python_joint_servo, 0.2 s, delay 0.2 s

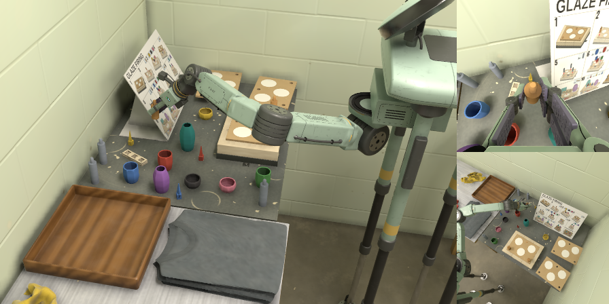R joints -42 110 93 93 100 49 -44, 928 -98 188, 67 -21 -71, -30 -95 0, 25. Torso joints 619. Base. Camera 427 1415 1158, 13 -80 -59, -98 -18 3
arm.servo_j([-0.740, 1.912, 1.631, 1.616, 1.739, 0.858, -0.760])
arm.gripper.move(0.025)
torso.move(0.619)
base.move(0.000, 0.000, 0.000)

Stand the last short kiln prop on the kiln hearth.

arm.servo_j([-0.891, 1.899, 1.432, 1.942, 1.753, 0.973, -0.821])
arm.gripper.move(0.020)
